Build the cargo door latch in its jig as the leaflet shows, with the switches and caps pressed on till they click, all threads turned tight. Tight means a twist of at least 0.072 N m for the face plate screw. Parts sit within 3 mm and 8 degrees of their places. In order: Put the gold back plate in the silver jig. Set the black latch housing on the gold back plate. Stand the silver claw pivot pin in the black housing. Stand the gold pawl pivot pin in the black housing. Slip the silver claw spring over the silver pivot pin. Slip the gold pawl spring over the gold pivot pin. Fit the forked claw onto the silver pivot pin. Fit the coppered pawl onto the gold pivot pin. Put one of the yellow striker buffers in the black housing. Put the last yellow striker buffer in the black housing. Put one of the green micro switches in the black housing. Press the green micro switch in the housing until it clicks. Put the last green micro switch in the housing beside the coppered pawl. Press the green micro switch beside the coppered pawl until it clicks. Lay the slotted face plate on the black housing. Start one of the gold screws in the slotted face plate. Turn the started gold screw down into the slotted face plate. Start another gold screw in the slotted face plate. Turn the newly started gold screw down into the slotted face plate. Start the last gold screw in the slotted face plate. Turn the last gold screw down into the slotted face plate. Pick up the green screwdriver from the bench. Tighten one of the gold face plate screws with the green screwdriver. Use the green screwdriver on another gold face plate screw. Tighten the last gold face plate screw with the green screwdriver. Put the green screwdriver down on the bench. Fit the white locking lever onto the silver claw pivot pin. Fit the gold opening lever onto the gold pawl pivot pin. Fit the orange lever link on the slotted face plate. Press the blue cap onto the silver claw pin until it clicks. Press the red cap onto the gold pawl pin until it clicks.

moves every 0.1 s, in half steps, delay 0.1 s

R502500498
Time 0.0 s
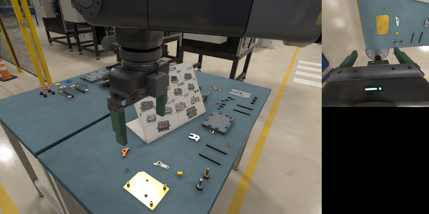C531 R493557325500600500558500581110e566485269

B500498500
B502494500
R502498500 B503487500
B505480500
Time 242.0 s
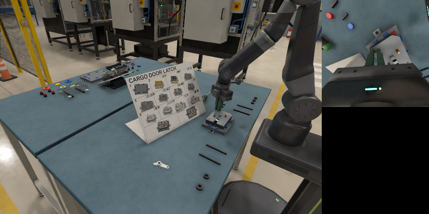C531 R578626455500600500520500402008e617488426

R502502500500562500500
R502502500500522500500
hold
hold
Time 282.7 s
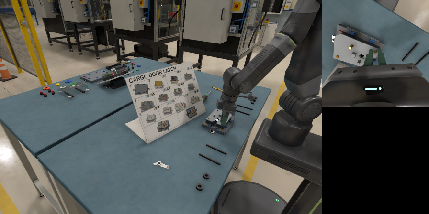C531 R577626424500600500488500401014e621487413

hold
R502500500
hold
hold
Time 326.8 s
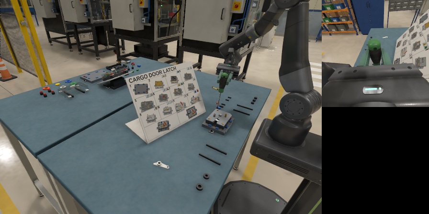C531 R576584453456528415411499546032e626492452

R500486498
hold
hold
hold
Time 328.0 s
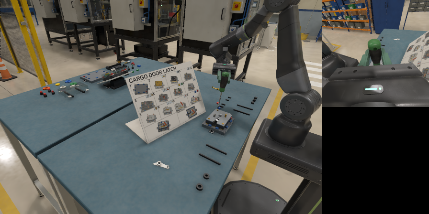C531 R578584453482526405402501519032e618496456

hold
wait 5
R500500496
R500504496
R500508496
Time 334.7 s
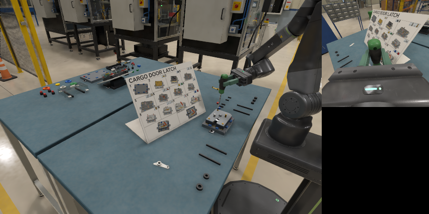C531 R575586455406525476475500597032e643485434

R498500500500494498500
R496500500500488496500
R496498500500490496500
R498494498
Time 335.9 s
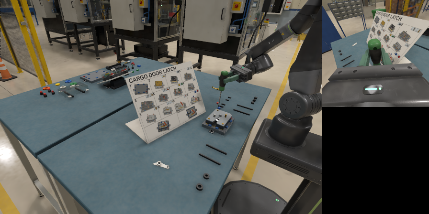C531 R575582455408526471470500595032e644484429

R490478483500478500500
R485484472500462500500
R480496463500448500500
R476502461500442502500
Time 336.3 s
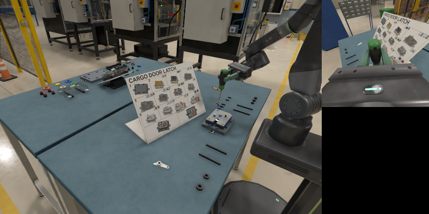C531 R572579450417527451450500586032e640485433

R478502459500440502500
R480500460500440502500
R480500462500440502500
R480502462500440500500
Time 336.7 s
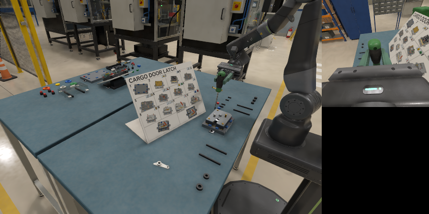C531 R568579442442526423420500560032e631487441

R480502463498442500500
R484500468498450502500
R487502472500458502500
R492512479500470500500
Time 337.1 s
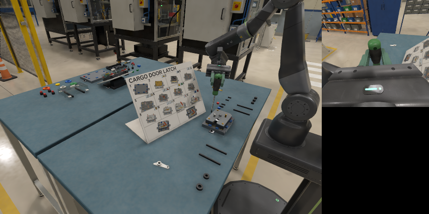C531 R564580435480525405402500521032e616493445

R495518487498480500500
R499512494
R500504498
R502500498502500500500
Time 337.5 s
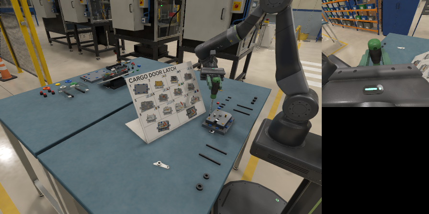C531 R562583432496525403400500504032e608496446

hold
hold
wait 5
R504498500
hold
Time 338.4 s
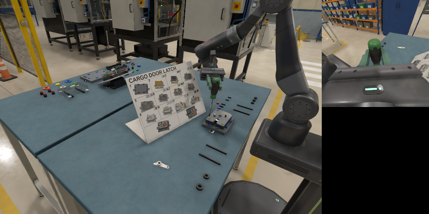C531 R562583432496525403400500504032e608496446

hold
R502498498
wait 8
R502506498
R502512496
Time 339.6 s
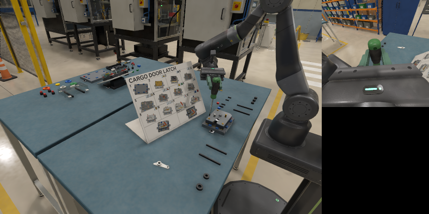C531 R562583432496525403400500504032e608496446

R502512496
R502510498
R502508498
R502506498
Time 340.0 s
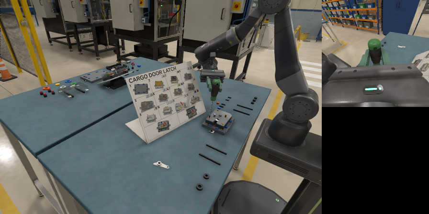C531 R562586432496525403400500504032e606497447

hold
hold
R498506500500512500500
R498506500500522500500
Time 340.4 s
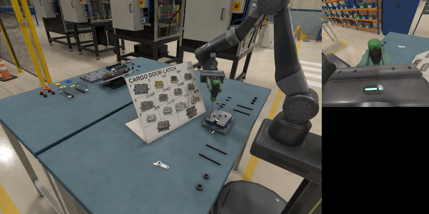C531 R562586432495525403400499505032e607497448

R498508500500528500500
R498508500502528498500
R498508500502528498500
R498508500502528498500
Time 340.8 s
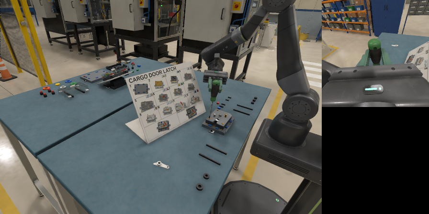C531 R562586432475524406403499525032e613494447

R498508500502528496500
R498508500502526496500
R498508500502526496500
R498508500502528496500
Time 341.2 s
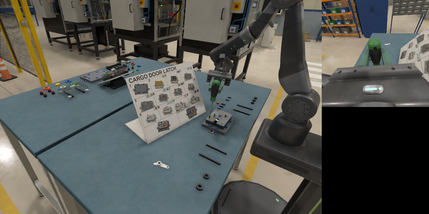C531 R561586432457524413410499544032e619491445

R498508502502528498500
R498508502502528498500
R498508502500528496500
R498508500502526496500
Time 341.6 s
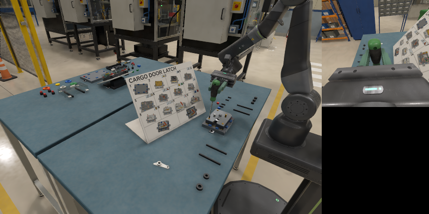C531 R561586432439523424422499563032e625489442

R498508500502520496500
R500508500500512496500
R500506502500508496500
R500506500500508496500
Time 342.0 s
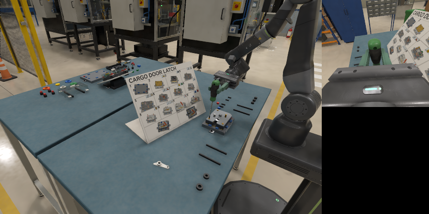C531 R560586433430523432430499572032e627488440

R500506500502510498500
R500506500502510498500
R500506500500510496500
R500506500502510496500
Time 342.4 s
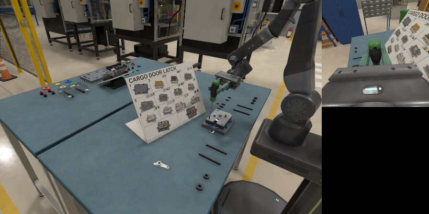C531 R560586433425523438436499577032e630487438

R500506500502510498500
R500506500500508498500
R500506500500508498500
R500506500500510496500
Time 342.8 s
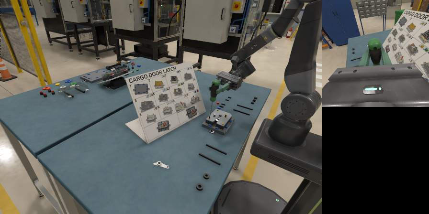C531 R560586433422523443441499581032e631486437

R500506500500518496500
R500506500500524498500
R500506502500528498500
R498506502500528496500
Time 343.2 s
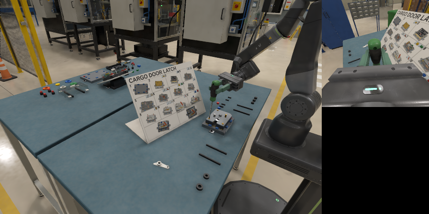C531 R560586433415523453451499587032e634485434

R500506502500528496500
R500506502500528496500
R500504502498528498500
R500504502498528498500
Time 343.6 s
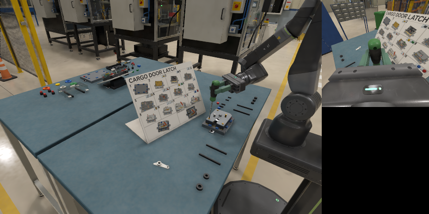C531 R559586434406524474473499596032e639484427

R500504502498528498500
R500504502498526498500
R502504502498516498500
hold
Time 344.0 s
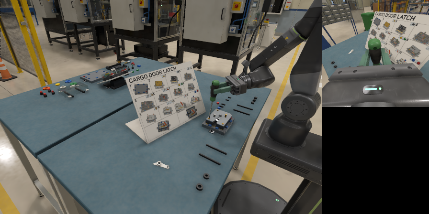C531 R559586434403523491490499600032e642483424

hold
hold
R498502498500496498500
R498500498500490498500
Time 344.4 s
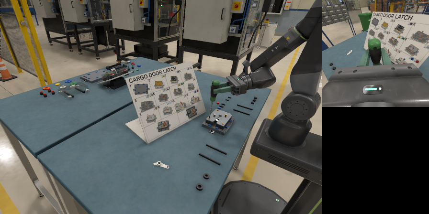C531 R559586435403524491491499600032e642483424

R498496500500492498500
R500492500
R500486498
R500482500
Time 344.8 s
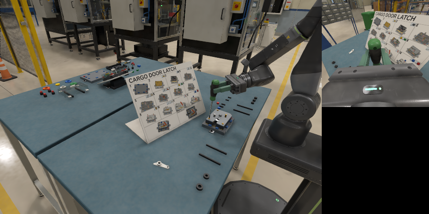C531 R559585434404525488487499599032e645483421

R500482500
R500486500
hold
hold
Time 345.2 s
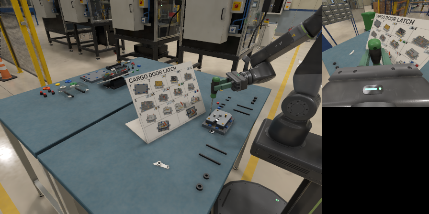C531 R559582434404525488487499599032e649483417

hold
hold
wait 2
R498500502
hold
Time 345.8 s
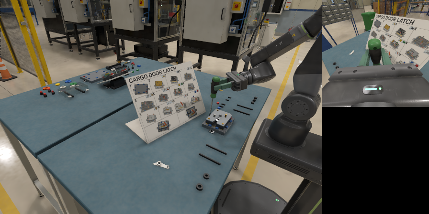C531 R559582435404525488487499599032e648483417

R500500500
hold
R500500498500496500500
R500502496500474500500
